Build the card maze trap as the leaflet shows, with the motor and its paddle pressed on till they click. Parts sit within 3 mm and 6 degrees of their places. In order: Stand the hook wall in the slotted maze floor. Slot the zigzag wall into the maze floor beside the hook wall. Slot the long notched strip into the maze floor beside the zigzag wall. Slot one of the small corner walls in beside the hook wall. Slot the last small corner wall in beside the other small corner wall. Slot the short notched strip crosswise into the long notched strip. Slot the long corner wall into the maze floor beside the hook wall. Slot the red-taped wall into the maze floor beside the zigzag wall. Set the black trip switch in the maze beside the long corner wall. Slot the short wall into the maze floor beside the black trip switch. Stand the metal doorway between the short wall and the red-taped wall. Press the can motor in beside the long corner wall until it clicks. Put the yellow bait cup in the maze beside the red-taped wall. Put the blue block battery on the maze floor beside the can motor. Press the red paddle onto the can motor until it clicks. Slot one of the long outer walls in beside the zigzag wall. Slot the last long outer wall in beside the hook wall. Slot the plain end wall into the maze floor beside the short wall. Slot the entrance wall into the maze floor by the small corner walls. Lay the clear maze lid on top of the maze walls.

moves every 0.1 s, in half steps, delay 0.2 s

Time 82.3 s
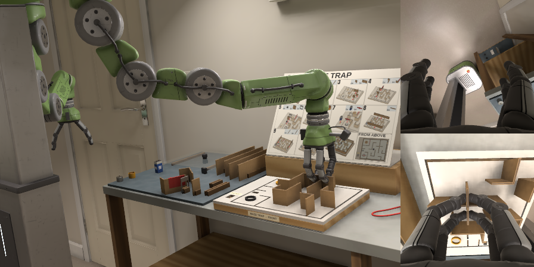C510 R574595558499600498433498426000t518494646i518507646m482507646r482494645e498523553 L360580708500600500597500524126t518574647i518426647m482426647r482574647e364535633

R497506501
R497506501
R498506499
R498504499
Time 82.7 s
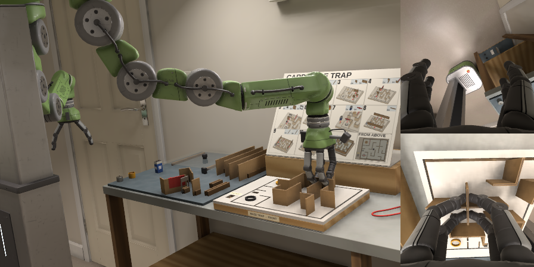C510 R574597559499600498433498426000t518494646i518507646m482507646r482494645e498524553 L360580708500600500597500524126t518574647i518426647m482426647r482574647e364535633

R498504499
hold
hold
Rt500518490i500472483m500472483r500526484
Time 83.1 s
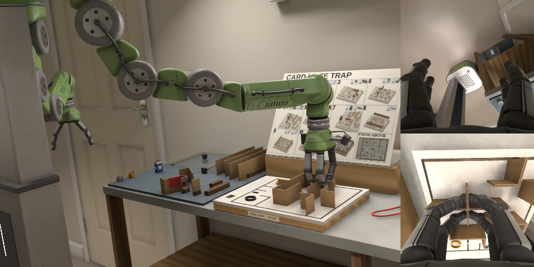C510 R574598558499600497433498426000t518494646i518507646m482507646r482494645e499524553 L360580708500600500597500524126t518574647i518426647m482426647r482574647e364535633

Rt500503499i500494498m500495498r500505498
Rt500499500i500501500m500501500r500499500
Rt500499500i500501500m500501500r500499500
Rt500498500i500501500m500501500r500499500
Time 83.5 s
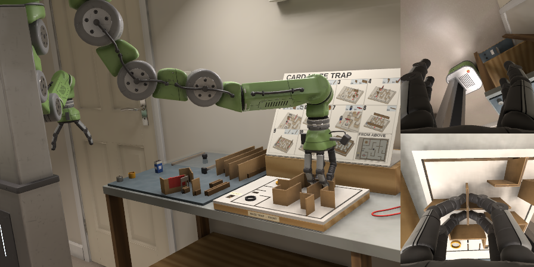C510 R574598559500600497433498426000t518493646i518508647m482508646r482493646e499524553 L360580708500600500597500524126t518574647i518426647m482426647r482574647e364535633

Ri500502500m500502500r500498500
Rt500492500i500507500m500507500r500493500
Rm500507500r500492500
hold
